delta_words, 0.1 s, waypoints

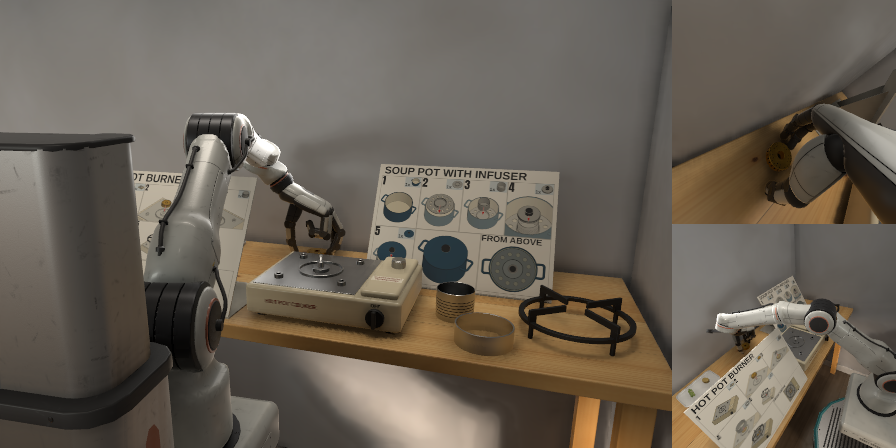R -66 426 1388, 0 100 0, 99 1 16, 79, tips 21 19 177, 34 126 178, 9 114 178, -14 57 93, -30 55 84. Base. Camera 451, 0 25 97, 100 0 0

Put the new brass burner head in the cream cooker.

R right 0 tipaway 0 close 11t500507499i499490500m500495499r500501496l500501497 B499500500
